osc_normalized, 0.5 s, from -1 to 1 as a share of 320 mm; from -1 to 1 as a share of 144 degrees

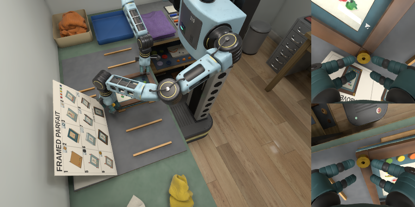R 328 -94 834, 9 -2 -100, 25 97 0, 30, tips 19 -23 109, 19 23 109, -19 22 109, -19 -22 109. L 582 104 835, 8 4 -100, -53 85 0, 29, tips 19 23 109, 19 -22 109, -19 -22 109, -19 22 109. Base. Camera 510 644 1636, -18 -51 -84, -94 34 -1

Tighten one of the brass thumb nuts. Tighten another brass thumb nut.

[0.002, -0.001, 0.002, 0.000, 0.000, -0.008, 0.69, 0.000, 0.024, 0.001, 0.000, -0.021, 0.000, 0.000, -0.019, 0.002, 0.000, 0.021, 0.002, -0.001, -0.001, -0.002, 0.000, 0.001, -0.014, 0.66, 0.000, -0.011, -0.002, 0.000, 0.022, 0.000, 0.000, 0.022, 0.000, 0.000, -0.021, 0.000, 0.000, 0.000, 0.000]
